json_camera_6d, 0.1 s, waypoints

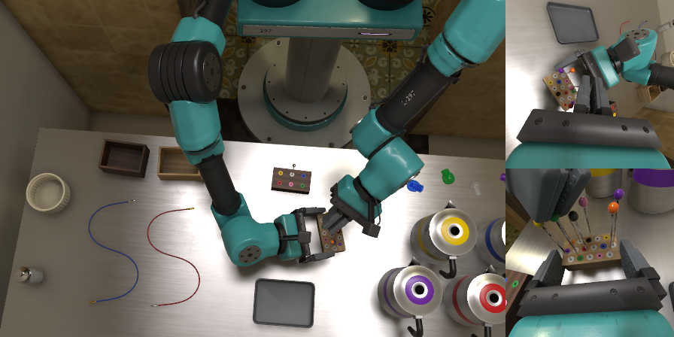R 157 147 1200, 93 -5 36, 16 95 -27, 90. L 164 114 1115, -60 64 48, -79 -57 -22, 6. Camera 1230, -1 -27 -96
{"right": {"position": [0.157, 0.147, 1.200], "rotation": [0.330, -0.310, -0.892, 0.160, 0.949, -0.271], "gripper": 0.090}, "left": {"position": [0.164, 0.114, 1.115], "rotation": [-0.134, 0.514, -0.847, -0.787, -0.575, -0.224], "gripper": 0.006}}

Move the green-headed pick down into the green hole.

{"right": {"position": [0.157, 0.148, 1.200], "rotation": [0.331, -0.307, -0.892, 0.151, 0.951, -0.271], "gripper": 0.082}, "left": {"position": [0.164, 0.115, 1.117], "rotation": [-0.131, 0.519, -0.845, -0.792, -0.568, -0.226], "gripper": 0.005}}
